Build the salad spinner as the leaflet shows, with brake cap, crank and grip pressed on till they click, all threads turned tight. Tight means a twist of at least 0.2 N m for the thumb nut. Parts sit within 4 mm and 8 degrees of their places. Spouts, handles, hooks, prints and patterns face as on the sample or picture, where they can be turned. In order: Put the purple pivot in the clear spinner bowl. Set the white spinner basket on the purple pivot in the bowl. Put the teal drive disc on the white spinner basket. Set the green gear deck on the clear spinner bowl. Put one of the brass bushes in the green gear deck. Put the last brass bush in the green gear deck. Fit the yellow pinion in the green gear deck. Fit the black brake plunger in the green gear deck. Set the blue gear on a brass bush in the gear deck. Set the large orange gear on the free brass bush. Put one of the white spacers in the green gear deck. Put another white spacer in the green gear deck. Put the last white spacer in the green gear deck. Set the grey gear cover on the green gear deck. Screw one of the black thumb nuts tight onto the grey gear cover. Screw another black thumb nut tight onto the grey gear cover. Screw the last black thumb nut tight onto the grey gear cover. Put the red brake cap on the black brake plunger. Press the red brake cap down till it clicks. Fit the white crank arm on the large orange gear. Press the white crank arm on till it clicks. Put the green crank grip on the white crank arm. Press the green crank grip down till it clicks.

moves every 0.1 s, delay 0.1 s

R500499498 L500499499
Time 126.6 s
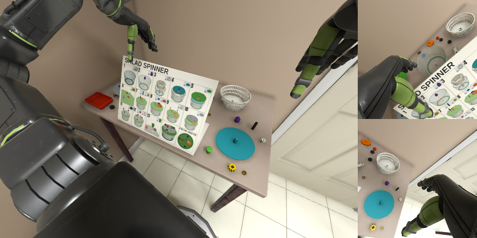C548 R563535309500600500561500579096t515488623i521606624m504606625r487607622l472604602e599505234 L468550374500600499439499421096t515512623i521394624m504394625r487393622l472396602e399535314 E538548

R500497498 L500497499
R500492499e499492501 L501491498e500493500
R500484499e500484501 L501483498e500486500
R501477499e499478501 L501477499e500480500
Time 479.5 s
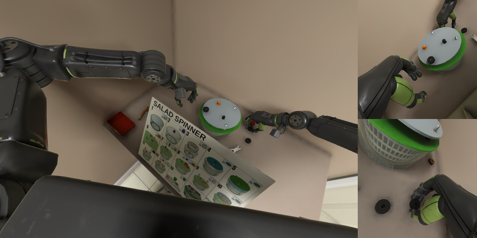C556 R593647333500600500445500583018t515528624i524560626m506562625r490540563l479539557e629562252 L507603338500600500417500444033t515477624i523429625m506429625r490460566l479461560e411545314 E509556

Rr500500497l500500498
Rr500500497l500500498
R499498499l500500498
R499495499r500501497l500501498
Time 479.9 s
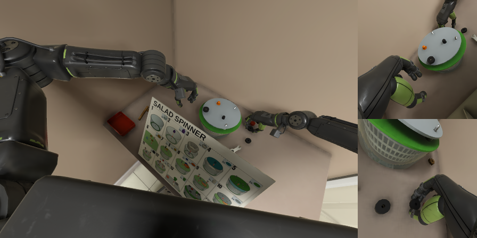C556 R593647333500600500444500583019t514527624i524560626m506562625r490540559l479539554e629562252 L507603338500600500417500444033t515477624i523429625m506429625r490460566l479461560e411545314 E509556

R499490500
R499479500
R499468499r499501499l500501499e504486493
R499459499e504483493
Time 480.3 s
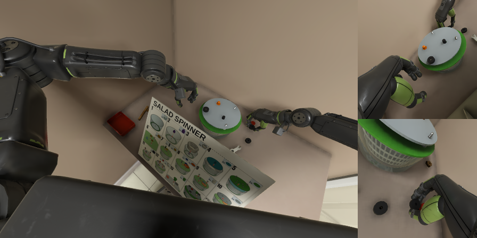C556 R593641333500600500445500583019t514527624i524560626m506562625r490541557l479540552e629560251 L507603337500600500417500444033t515477624i523429625m506429625r490460566l479461560e411545314 E509556

R499454499
R499451500r500502499l500501499
R498452500500499500500
R492455502499495500500
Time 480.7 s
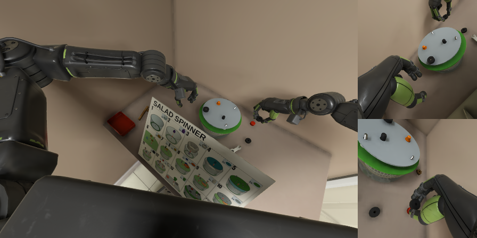C556 R593622333500600501444500583019t514527624i524560626m506562625r490543556l478542551e631553247 L507603338500600500417500444033t515477624i523429625m506429625r490460566l479461560e411545314 E509556

R485460505499492500500
R476470509500488500500
R467480512500485500500
R461489514500484500500e488495534 Le500500500
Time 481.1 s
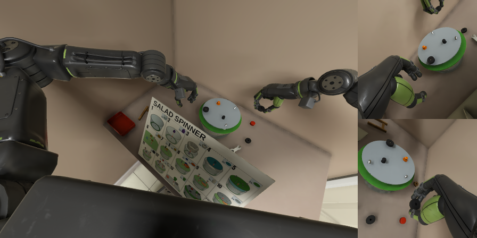C556 R586607336500600500433500574019t514527624i524560626m506562625r490543556l478542551e631550249 L507603338500600500417500444033t515477624i523429625m506429625r490460566l479461560e411545314 E509556

R459496515500484500500
R462503513500485500500
R468508510500488501500 L499499499
R478511506500492501500
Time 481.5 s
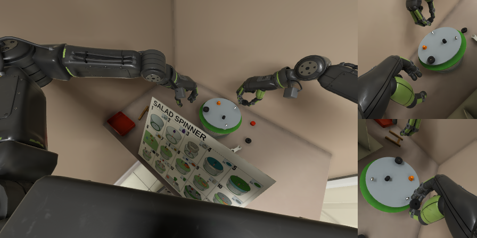C556 R570606342500600500418500557019t514527624i524560626m506562625r490543556l478542551e625549263 L507602337500600500417500444033t515477624i523429625m506429625r490460566l479461560e411544314 E509556

R488509503501495500500
R495505500
hold
hold
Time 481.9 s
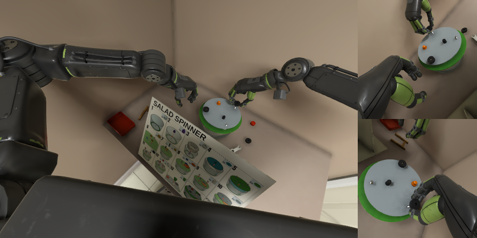C556 R565610344500600500414500552019t514527624i524560626m506562625r490543556l478542551e622551269 L507602337500600500417500444033t515477624i523429625m506429625r490460566l479461560e411544314 E509556

hold
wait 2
R500501499
R500503498
R499504498
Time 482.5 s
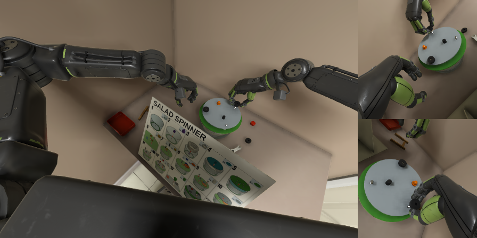C556 R565610344500600501414500552019t514527624i524560626m506562625r490543556l478542551e622552269 L507602338500600500417500444033t515477624i523429625m506429625r490460566l479461560e411544314 E509556

R499504498
R499504498
R499504499
R499504499
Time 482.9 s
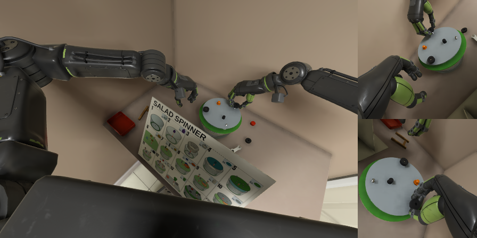C556 R565613343500600500415500552019t514527624i524560626m506562625r490543556l478542551e622552268 L507602338500600500417500444033t515477624i523429625m506429625r490460566l479461560e411544314 E509556

R499504499
hold
hold
hold
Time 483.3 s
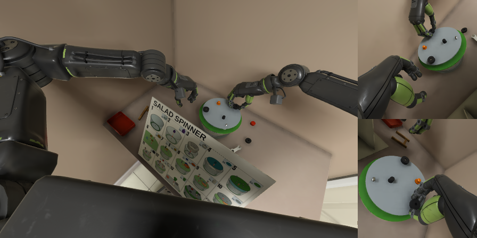C556 R565614344500600500415500552019t514527624i524560626m506562625r490543556l478542551e622553268 L507602338500600500417500444033t515477624i523429625m506429625r490460566l479461560e411544314 E509556

R500499499500513500500e502493497
R500499499500527500500
R500499499500533500500
R499499499500533500500
